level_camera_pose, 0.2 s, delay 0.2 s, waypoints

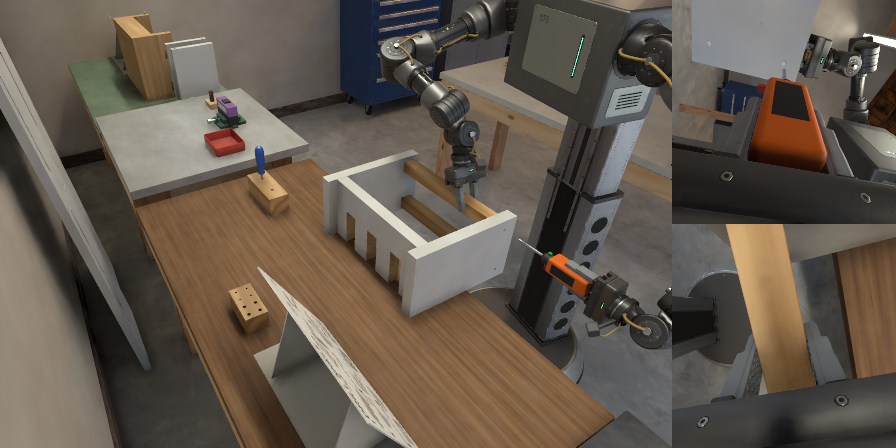R 371 768 1142, 17 94 -29, -86 0 -51, 38. L 545 768 849, -50 0 87, -2 -100 -2, 42. Base. Camera 937, -1 59 81, 100 1 0
R593692535517594471414500449038 L636692462450500587498400498042 B500500500

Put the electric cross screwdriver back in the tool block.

R593692536518594471414500449056 L635689463454501589503400503032 B500500499
